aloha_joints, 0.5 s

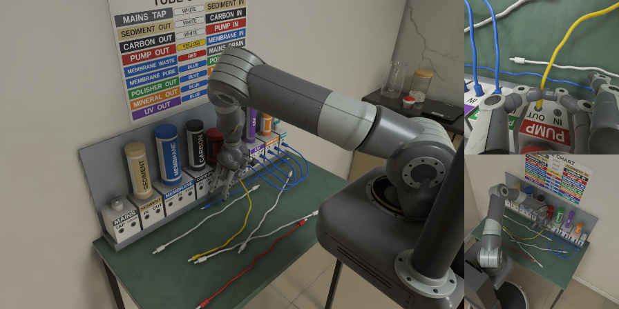R joints -35 69 -46 96 -108 -42 55, 648 -31 936, 9 -17 -98, -12 98 -18, 0, tips 0 -11 158, 30 95 176, 0 8 159, -30 106 172. Torso joints 969. Base. Camera -139 623 1715, 65 -53 -55, -63 -78 0
[-0.612, 1.211, -0.798, 1.670, -1.880, -0.740, 0.955, 0.00, 0.000, -0.011, 0.158, 0.030, 0.095, 0.176, 0.000, 0.008, 0.159, -0.030, 0.106, 0.172, 0.969, 0.000, 0.000, 0.000]

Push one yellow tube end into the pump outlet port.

[-0.588, 1.194, -0.773, 1.667, -1.849, -0.683, 0.838, 0.00, 0.000, 0.005, 0.147, 0.030, 0.095, 0.176, 0.000, -0.016, 0.143, -0.030, 0.108, 0.170, 0.969, 0.000, 0.000, 0.000]
